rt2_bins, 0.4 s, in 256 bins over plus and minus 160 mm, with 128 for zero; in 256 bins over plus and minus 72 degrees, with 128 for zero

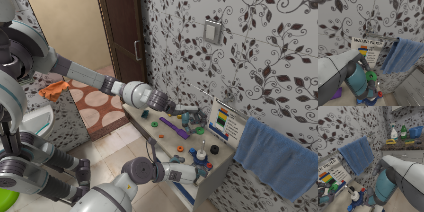R 658 -332 968, 55 53 -64, 69 -72 1, 29, tips 24 24 134, 24 92 136, 8 54 93. L 773 -170 955, 28 -66 -69, -92 -38 -1, 22, tips 24 -29 134, 25 -86 136, 9 -56 79. Base. Camera 454 -675 1616, 18 73 -66, 96 -26 -3

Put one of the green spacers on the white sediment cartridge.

0 128 128 128 128 128 128 194 128 128 128 128 128 128 128 128 128 132 95 120 127 128 124 241 128 126 127 128 129 128 128 128 128 128 128 128
